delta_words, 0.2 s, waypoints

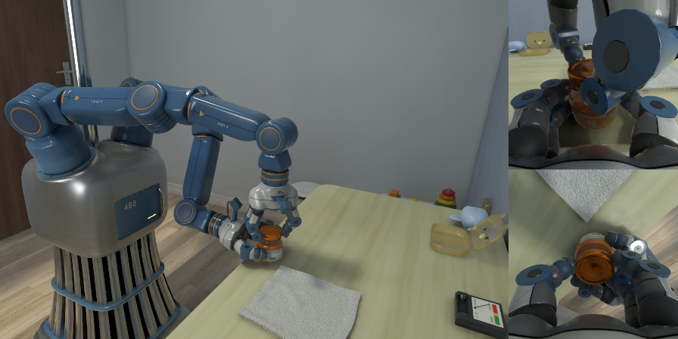R 52 381 703, 0 100 0, -98 0 -21, 38, tips 0 -31 115, 12 31 117, -22 28 116. L 42 424 710, 88 10 -47, -47 0 -88, 51, tips 0 38 115, 16 -34 116, -15 -36 117. Camera 453, 1 32 95, 100 -3 0

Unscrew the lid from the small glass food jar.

R down 5 near 1 ccw 8 close 15t500522489i501483493m518486494 L down 5 cw 1 tipleft 1 close 15t500476490i496517495m498517495
